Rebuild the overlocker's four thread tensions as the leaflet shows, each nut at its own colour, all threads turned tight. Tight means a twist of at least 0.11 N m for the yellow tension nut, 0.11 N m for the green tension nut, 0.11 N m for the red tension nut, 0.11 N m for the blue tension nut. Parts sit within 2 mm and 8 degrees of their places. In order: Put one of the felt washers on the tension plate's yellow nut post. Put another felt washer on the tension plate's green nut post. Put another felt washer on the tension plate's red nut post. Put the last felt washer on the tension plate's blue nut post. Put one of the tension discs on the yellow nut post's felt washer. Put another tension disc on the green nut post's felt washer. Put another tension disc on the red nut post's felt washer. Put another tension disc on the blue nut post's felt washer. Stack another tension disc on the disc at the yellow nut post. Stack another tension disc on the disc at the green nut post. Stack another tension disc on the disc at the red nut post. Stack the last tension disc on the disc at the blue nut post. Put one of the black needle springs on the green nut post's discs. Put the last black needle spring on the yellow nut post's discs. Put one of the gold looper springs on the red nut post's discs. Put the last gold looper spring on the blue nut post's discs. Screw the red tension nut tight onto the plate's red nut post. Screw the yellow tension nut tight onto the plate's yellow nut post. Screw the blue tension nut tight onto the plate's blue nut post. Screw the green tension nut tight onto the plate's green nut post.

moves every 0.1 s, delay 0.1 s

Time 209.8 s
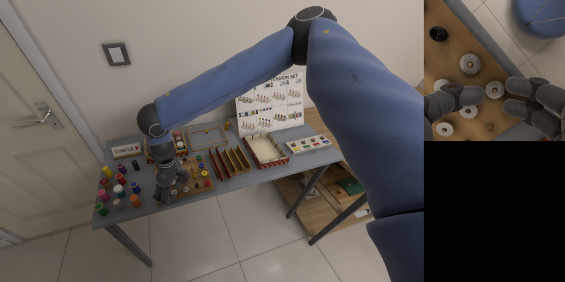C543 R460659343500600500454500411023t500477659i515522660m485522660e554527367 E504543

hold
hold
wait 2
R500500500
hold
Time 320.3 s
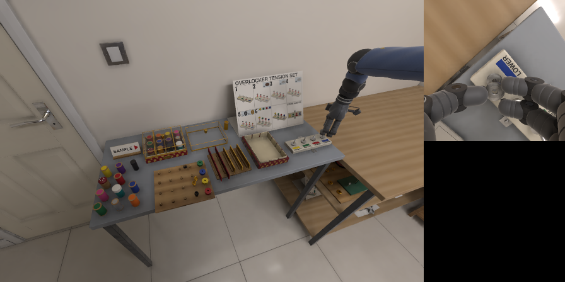C543 R644648423500600500454501411014t500481659i515517660m485516660e659526319 E504543

R499504499
R499504499
R499504499
R499504499
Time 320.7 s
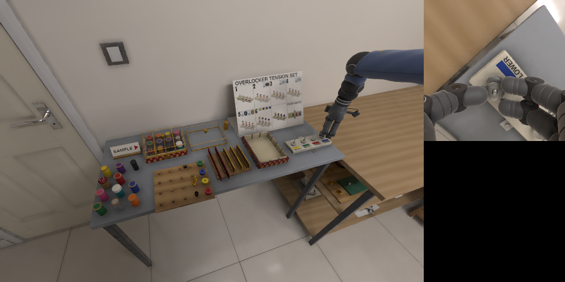C543 R645651423500600500454500411014t500481659i515517660m485516660e659528320 E504543

R499504499
R499503499500500500500
R499503499
R499503499
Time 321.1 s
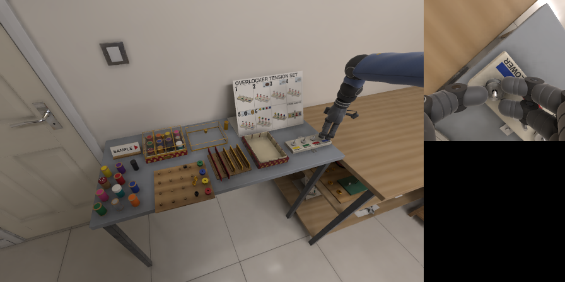C543 R645653423500600500454500411014t500481659i515517660m485516660e659529320 E504543

R499504499
R499504499
R499502499
R499500499
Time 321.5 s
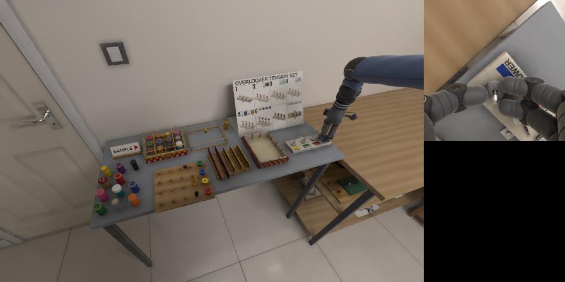C543 R645655423500600500454500411014t500481659i515517660m485516660e659530321 E504543

hold
hold
Rt500504497m500498499
Rt500502499i500499500m500499500
Rt500500501i500499500m500499500
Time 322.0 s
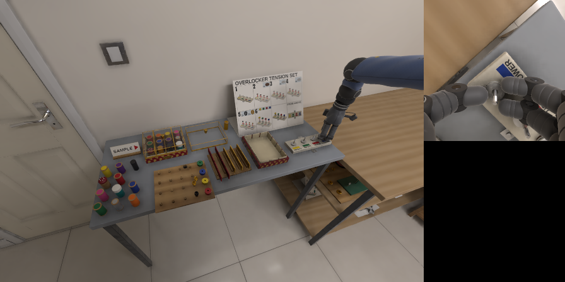C543 R645655423500600500454500411014t500481659i515517660m485516660e659530321 E504543

Rt500498500i500501500m500501500
Rt500497500i500503500m500503500
Rt500496500i500505500m500504500
Rt500497500m500504500
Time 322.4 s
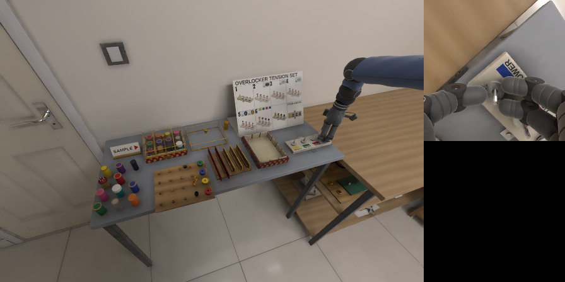C543 R645655423500600500454500411017t500479659i515519660m485518660e659530321 E504543

Ri500502500
Rt500500499
Rm500501500
hold
R498494499
R498487499
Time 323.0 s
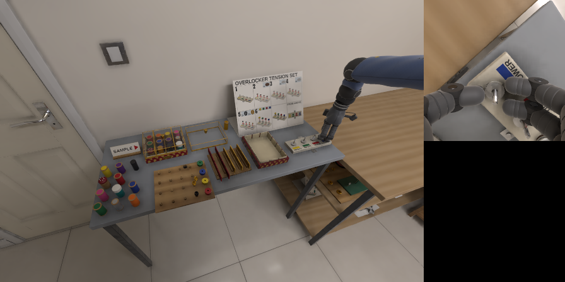C543 R645655423500600500454500411022t500477658i515521660m485521660e659530321 E504543

R495479498500502500500
R489473496500507500500e498488499
R476475493500512500500e498490500
R460484489500515500500
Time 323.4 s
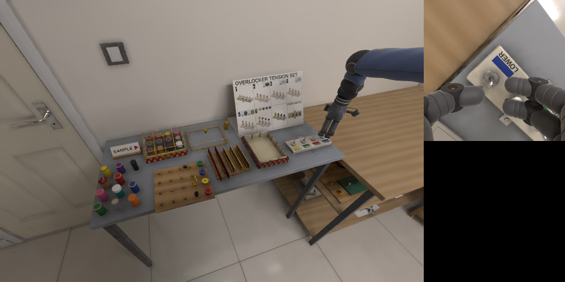C543 R640646422500600501446501416022t500477658i515521660m485521660e659525319 E504543

R449494486499517500500
R446498485499518500500
R444499485499519501500e494504508
R445499484500519501500e493504509
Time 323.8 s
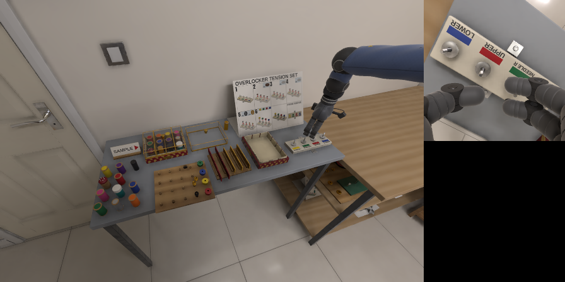C543 R618645416501600500426501432022t500477658i515521660m485521660e659526320 E504543

R445498484500518501500e491504511
R445499484499518501500e490507513
R446499485499518501500e487504515
R446499485499519501500e482492516
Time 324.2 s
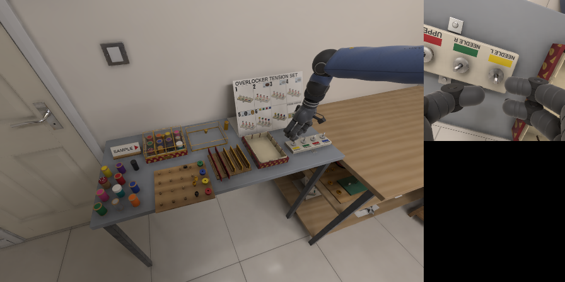C543 R596645410501600500411501454022t500477658i515521660m485521660e655527325 E504543

R445498485500519500500e480489517
R446497485500518500500e481496517
R446499484499518501500e482504518
R446499484499518501500e481508519
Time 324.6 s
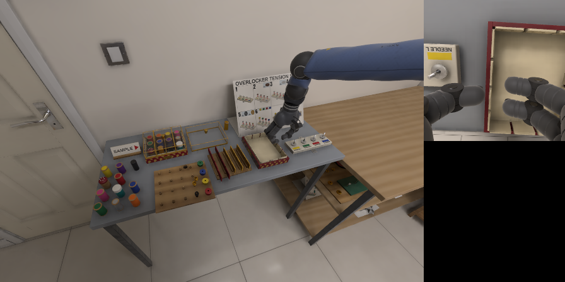C543 R574645404501600500402501480022t500477658i515521660m485521660e646524332 E504543

R446498485500518501500e478503519
R445499485500518501500e471490520
R445498485499519501500e468489521
R446497485499519500500e470498521
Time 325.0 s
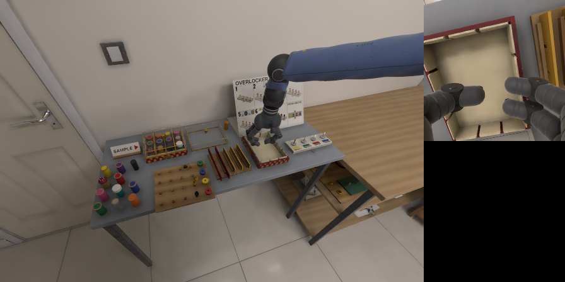C543 R552645398501600500400501507022t500477658i515521660m485521660e634521340 E504543

R446499484500518501500e470506521
R447499485500518501500e471507520
R447499485500518501500e469507520
R446499484500518500500e462498520
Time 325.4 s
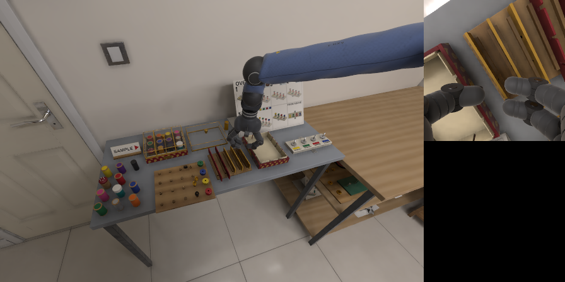C543 R529645391500600500406500533022t500477658i515521660m485521660e621522349 E504543

R445498484500518500500e458490518
R445497485500518501500e458495517
R446499485499519501500e461505517
R447499485499519501500e461507516
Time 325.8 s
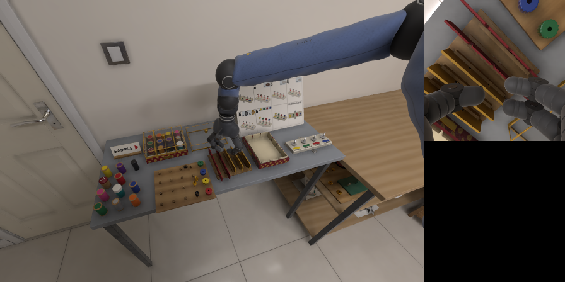C543 R507645385500600500418500557022t500477658i515521660m485521660e603519357 E504543

R447500484500518500500
R446499484500518500500
R445499484500518500500
R445500485500518501500e453500510
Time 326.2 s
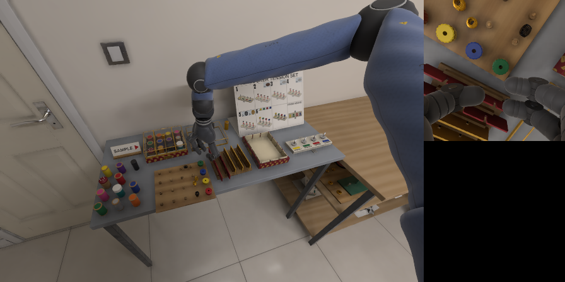C543 R485645379501600500436501577022t500477658i515521660m485521660e585523363 E504543

R450504486500518501500e453491506
R458508488500519500500e460501506
R471514490500517500500e475514506
R486516496500514501500
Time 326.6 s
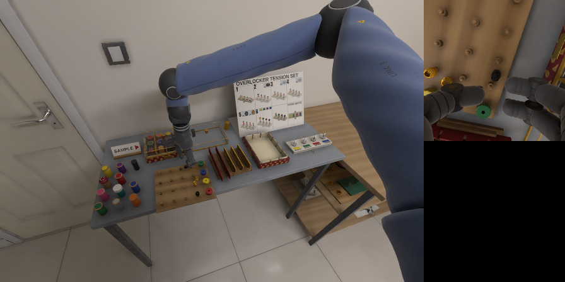C543 R468649374501600499458501591022t500477658i515521660m485521660e568523366 E504543

R497513499500509501500
hold
hold
hold
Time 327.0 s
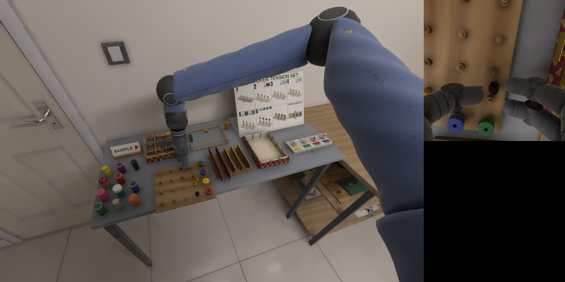C543 R467652374500600499466501594022t500477658i515521660m485521660e567526366 E504543

hold
R499501499
R499503499500499500500
R499505499500498500500
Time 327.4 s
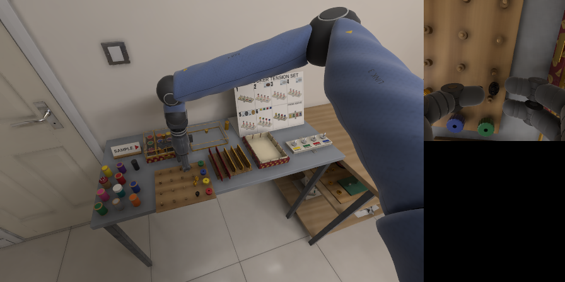C543 R467653374500600499465501594022t500477658i515521660m485521660e567527366 E504543

R499505499500497500500
R499504498
R499504499
R499505499
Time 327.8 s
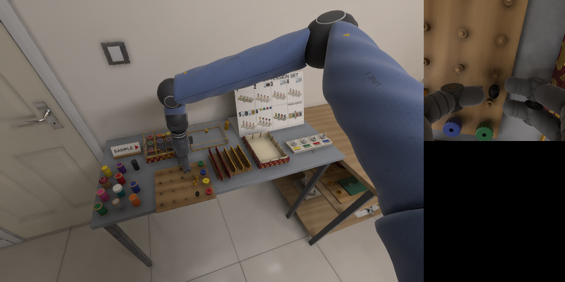C543 R467655374500600499463501593022t500477658i515521660m485521660e567528367 E504543

R499505499
R499505499
R499505499
R499505499
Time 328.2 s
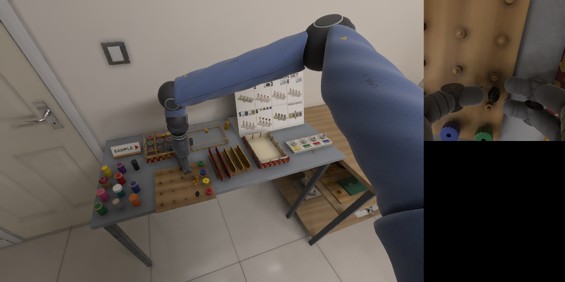C543 R467658374500600499463501593022t500477658i515521660m485521660e566530367 E504543

R499505499
R499505499
R499505499
R499503500
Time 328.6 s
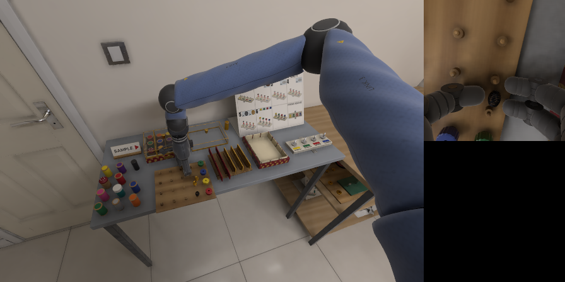C543 R467660374500600499463501593022t500477658i515521660m485521660e566532367 E504543

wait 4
R499500499m500501501
hold
R500501499i500501500
hold
R499499499
hold
hold
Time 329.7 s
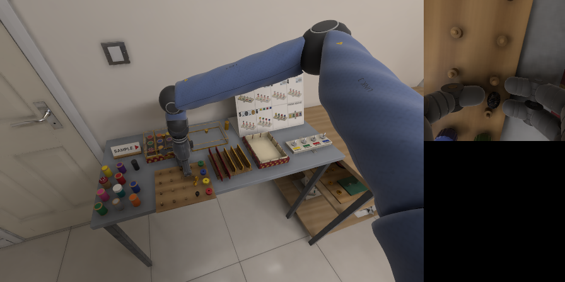C543 R467661374500600499463500593022t500477658i515522660m485521660e566532367 E504543

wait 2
Rm500501501
Rt500502500i500499500m500499501
Rt500505500i500495500m500495500
hold
R500500499t500504500i500495500m500495500
Rt500503500i500495500m500495500
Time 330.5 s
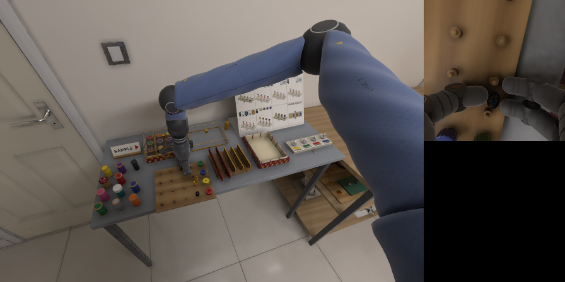C543 R467661374500600499462500593013t500482658i515517660m485517660e566532367 E504543

Ri500495500m500495500
Rt500498500i500495500m500499500
Ri500495500m500501500
Ri500495500
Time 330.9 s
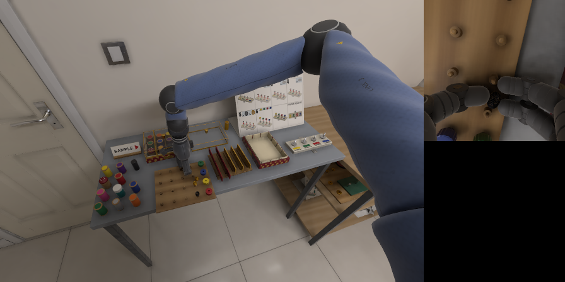C543 R467661374500600499462500593011t500481658i515512660m485516660e566532367 E504543

Rt500502499i500499499m500498499
Rt500504499i500499499m500497499
R499494498
R499487499i500499499
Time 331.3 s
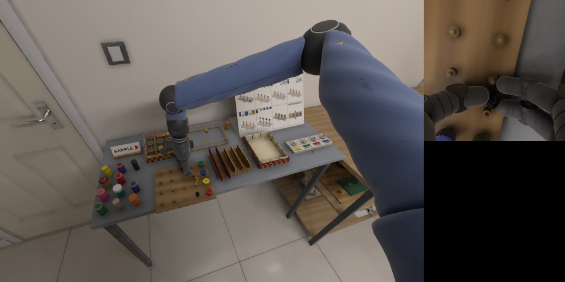C543 R467660374500600499463501593008t500483658i515512660m485515660e566532367 E504543

R499480499t500502499m500497499
R499477499i500499499
R499477499
R499480499
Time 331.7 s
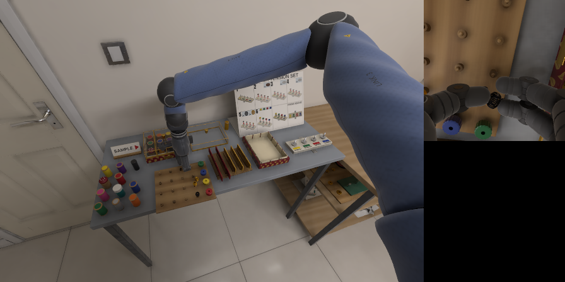C543 R467652374499600499463500593007t500483658i515511659m485515660e568527366 E504543

R499486500
Re498494499
R499498499
hold
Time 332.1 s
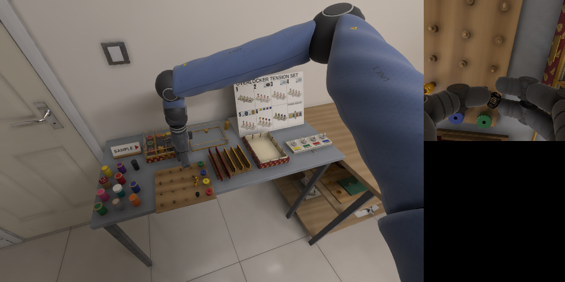C543 R467648374500600499463500593007t500483658i515510659m485515660e568524366 E504543

hold
hold
R499492499501499499500
R500484500
R507474501500501502500
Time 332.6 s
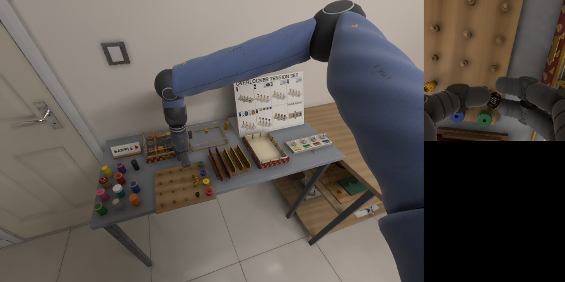C543 R467646374500600500462500592007t500483658i515510659m485515660e568522365 E504543

R518470504499502505500e537486492
R533478509497503508500e557489488
R544489512496504510500e573501485
R549497513496505512500e581515482
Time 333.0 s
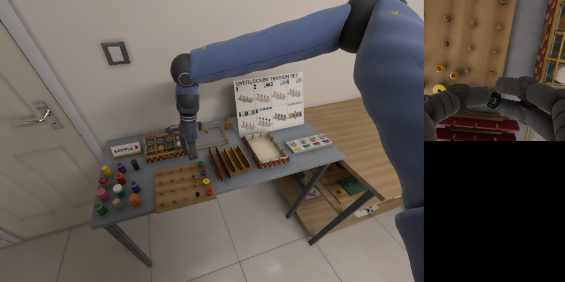C543 R479637378490599497466499594007t500483658i515510659m485515660e589518361 E504543

R550499513497505512500e581521478
R550498512498505512500e579522473
R550498512498505513500e576523468
R551498513498505513500e576524463
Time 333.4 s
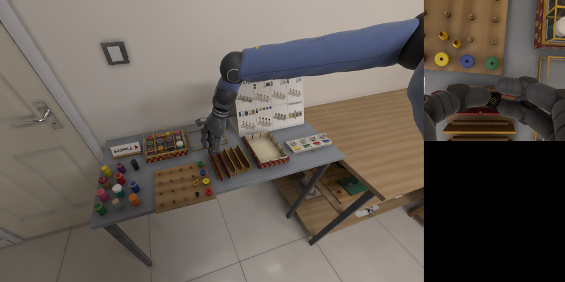C543 R499636383472596495473497596007t500483658i515510659m485515660e622526350 E504543

R553499514499505513500e571525459
R554499514500505513500e568525455
R556499514501505514500e563525451
R558498515501506514500e562527447
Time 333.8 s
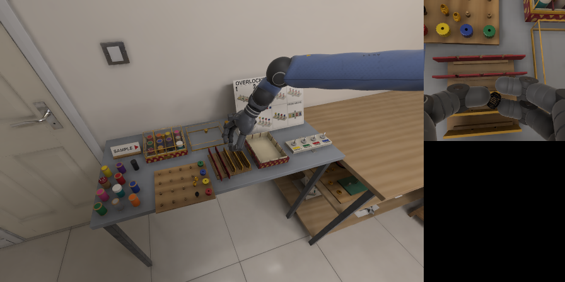C543 R522636389453588497481493598007t500483658i515510659m485515660e650535331 E504543

R560498514502506515500e556527444
R560498515503506515500e550526444
R561499515504506515500e544525444
R560499515504507515500e538524446
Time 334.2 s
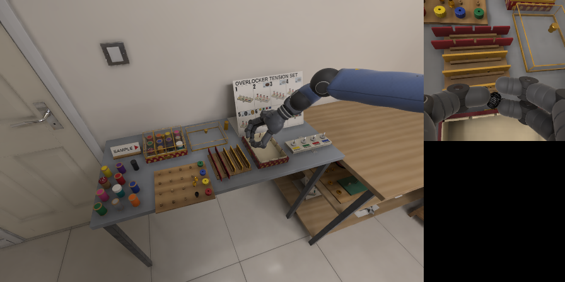C543 R546636396436576505492487599007t500483658i515510659m485515660e671545309 E504543

R560499515504507515500e532523449
R560498515505507514500e527521453
R560499514506507514500e522520455
R560498514507507514500e519519459
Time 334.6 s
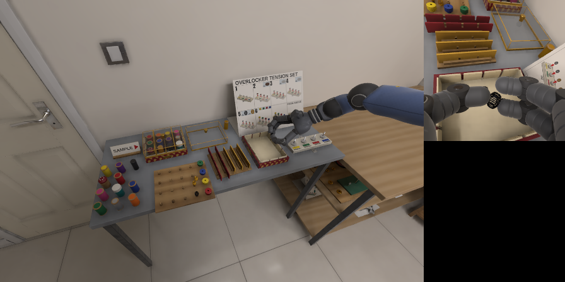C543 R571635403422561516505480598007t500484658i515510659m485515660e682553289 E504543

R559500513508508513500e516518462
R559499514508508513500
R559499513508508513500
R558500514509508513500
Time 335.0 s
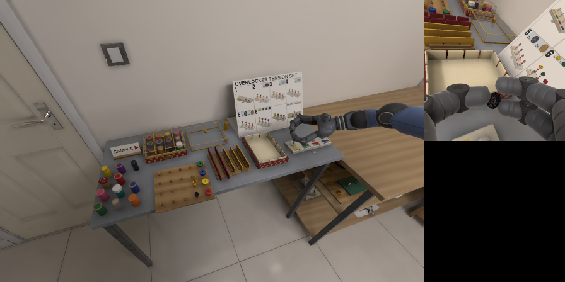C543 R596635410415543530520472594007t500484658i515510659m485515660e688560274 E504543

R550506512510508513500
R538515509510509512500e502523487
R522520504507507509500
R509519501504504505500
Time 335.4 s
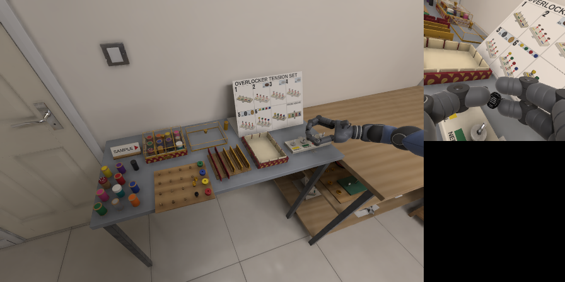C543 R614639414414525544534465587007t500484658i515510659m485515660e689568268 E504543

R500513500
hold
hold
hold
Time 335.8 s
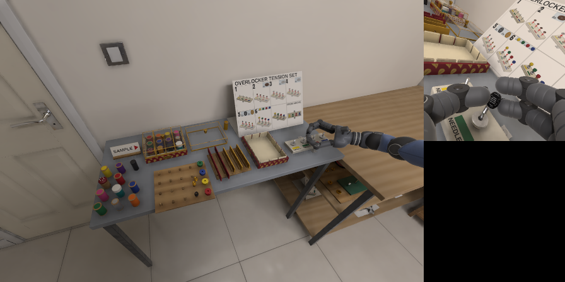C543 R614643415414523545536465586007t500484658i515510659m485515660e689570268 E504543

hold
hold
R497498500
hold
hold
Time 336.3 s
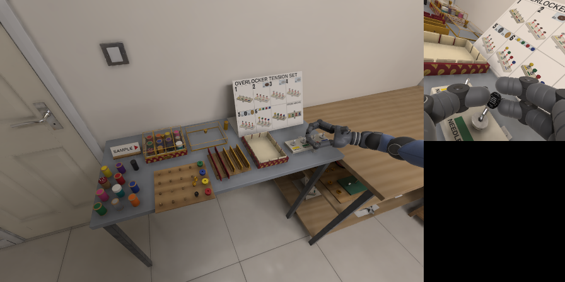C543 R614643415414523545536465586007t500484658i515510659m485515660e689570269 E504543

Rt500502500m500496498
hold
hold
R497499500
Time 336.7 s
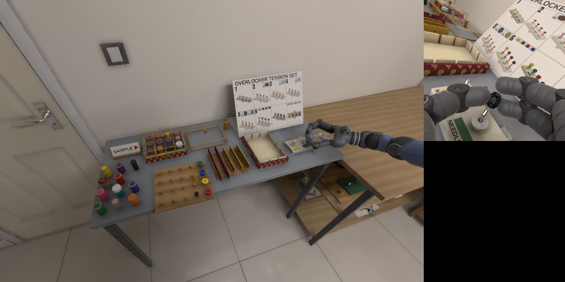C543 R614643415414523545536465586007t500483658i515510659m485515660e689570269 E504543

R496501501
R496502500
R498502500
R498502499
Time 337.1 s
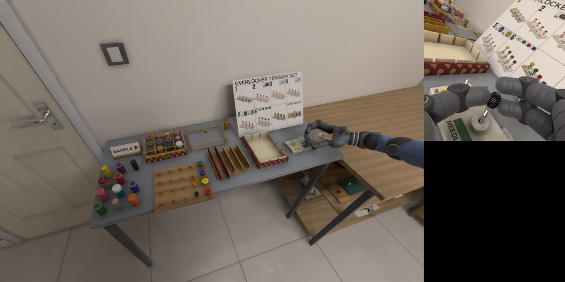C543 R613644415414523545536465586007t500483658i515510659m485515660e688571269 E504543

R499502499
R499502499
R499501499
R499501499
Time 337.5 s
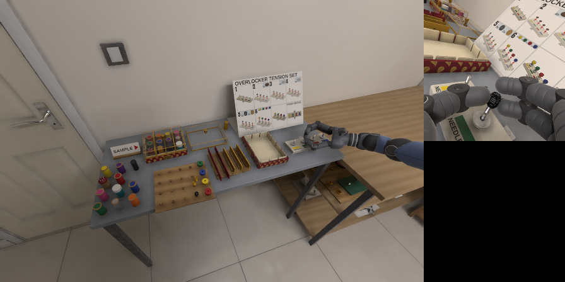C543 R613646415414523545536465586007t500483658i515510659m485515660e688572270 E504543

R499500499
R499500499
hold
R500499498
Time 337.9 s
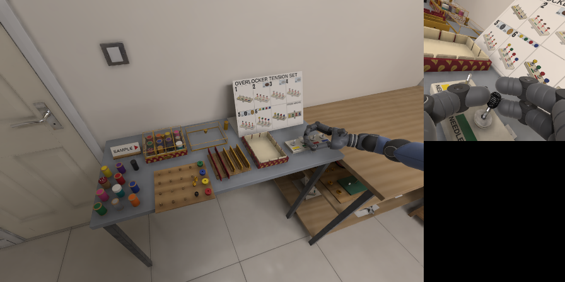C543 R613647415414523545536465586007t500484658i515510659m485515660e688572270 E504543

hold
R500499498
hold
R499500499
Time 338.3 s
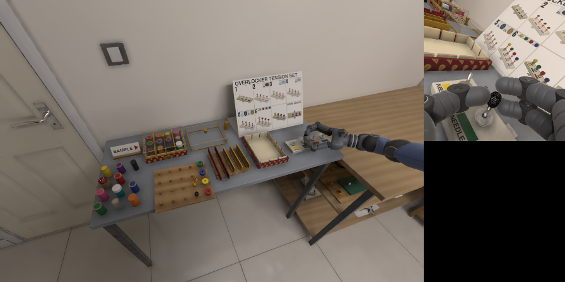C543 R613647415414523545536465586007t500484659i515510659m485515660e688572270 E504543

R499501499
R499503499
R499503499
R499503499
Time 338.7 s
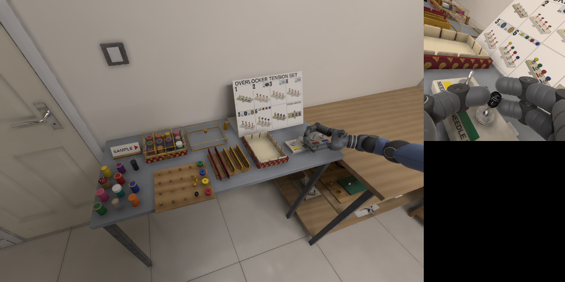C543 R613649415414523545536465586007t500484658i515510659m485515660e688573270 E504543

R499502499
R499502499
R499502499
hold
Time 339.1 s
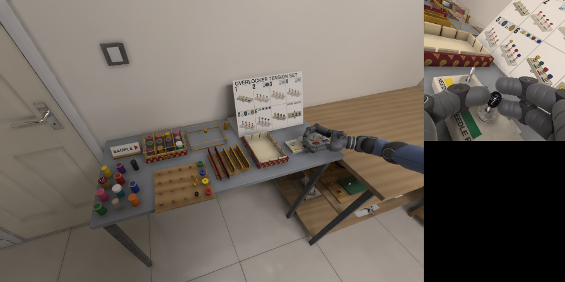C543 R613650415414523545536465586007t500484658i515510659m485515660e688574271 E504543

hold
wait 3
R500498499
hold
hold
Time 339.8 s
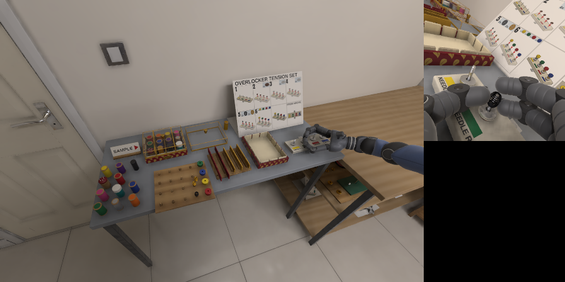C543 R613650415414523545536465586007t500484659i515510659m485515660e688574271 E504543

hold
Rm500498499
Rt500501500m500499500
Rt500499500i500501500m500501500
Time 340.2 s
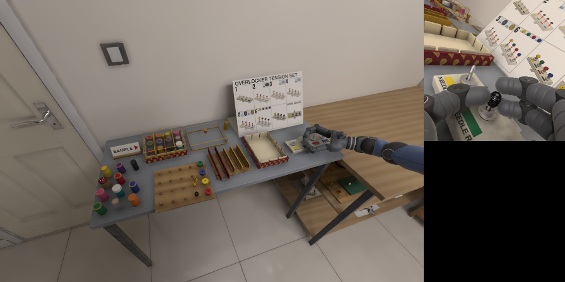C543 R613650415414523545536465586007t500484659i515510659m485515660e688574271 E504543

Rt500497500i500503500m500503500
Rt500496500i500505500m500504500
R499498499t500494500i500508500m500506499
Rt500496500i500507501m500503500
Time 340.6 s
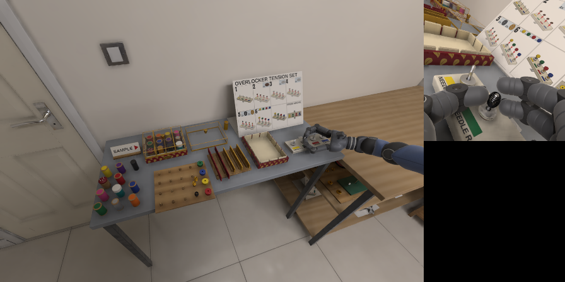C543 R613650415414523545536465586013t500480659i515514659m485518660e688574271 E504543

Rt500498500i500506501m500502500
hold
hold
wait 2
R501496498
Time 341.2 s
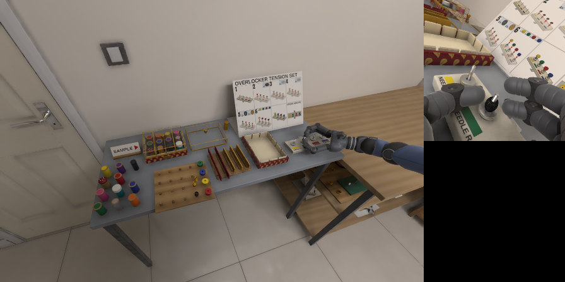C543 R613650415414523545536465586021t500477659i515521660m485521660e688574271 E504543

R505492495
R510484493499499499500
R511472493497497497500
R505465493495495494500
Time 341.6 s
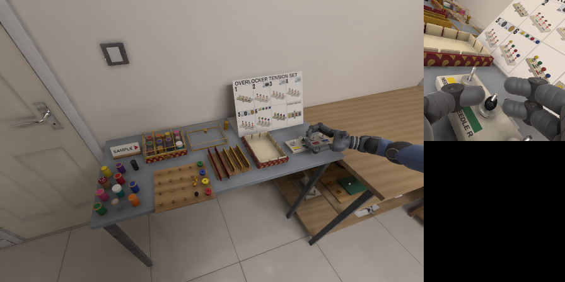C543 R616646413414524544535465587021t500477659i515521660m485521660e689570267 E504543

R490466491493493490500
R477473488491492488500
R466480484490491487500
R454489479490490484500
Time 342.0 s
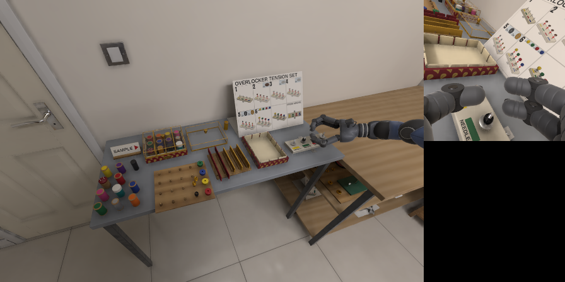C543 R612635409414539533523471593021t500477659i515521660m485521660e689560269 E504543

R445497474490489482500
R441500472490489480500e490476534
R441500471491489479500e487476538
R441500471492490479500e484475541
